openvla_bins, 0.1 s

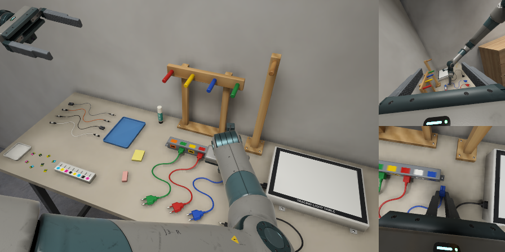R 133 164 938, 13 44 89, 93 25 -25, 18. L -345 -239 719, 93 29 -21, -36 80 -49, 128. Camera 1571, 0 -74 -67

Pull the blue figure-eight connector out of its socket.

129 128 128 127 127 128 64 128 128 127 128 128 128 255
